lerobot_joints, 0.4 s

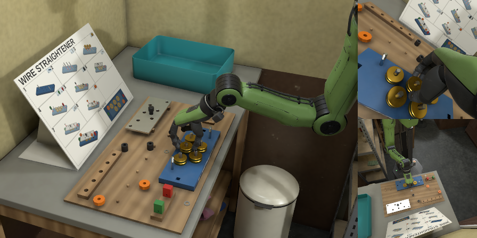R joints 1 13 111 -78 22, 484 -246 52, 0 0 -100, 95 -31 0, 30, tips 14 24 125, 24 69 126, 6 69 126, -10 43 56. Torso joints 757. Base. Camera 490 760 808, 1 -83 -55, -100 -3 2
{"j1.pos": 1.3, "j2.pos": 12.8, "j3.pos": 110.9, "j4.pos": -77.5, "j5.pos": 21.9, "grip.pos": 32, "thumb_x.pos": 14.5, "thumb_y.pos": 23.6, "thumb_z.pos": 124.6, "index_x.pos": 23.7, "index_y.pos": 69.4, "index_z.pos": 125.6, "middle_x.pos": 6.0, "middle_y.pos": 68.7, "middle_z.pos": 125.6, "ring_x.pos": -9.9, "ring_y.pos": 43.3, "ring_z.pos": 55.5, "t1.pos": 757.0, "forward.pos": 0.0, "left.pos": 0.0, "turn_left.pos": 0.0}

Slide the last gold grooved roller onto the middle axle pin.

{"j1.pos": 1.0, "j2.pos": 12.7, "j3.pos": 110.2, "j4.pos": -76.5, "j5.pos": 21.6, "grip.pos": 16, "thumb_x.pos": 17.3, "thumb_y.pos": 38.6, "thumb_z.pos": 121.6, "index_x.pos": 23.2, "index_y.pos": 60.2, "index_z.pos": 123.5, "middle_x.pos": 5.8, "middle_y.pos": 62.7, "middle_z.pos": 123.1, "ring_x.pos": -9.8, "ring_y.pos": 42.8, "ring_z.pos": 55.9, "t1.pos": 757.0, "forward.pos": 0.0, "left.pos": 0.0, "turn_left.pos": 0.0}
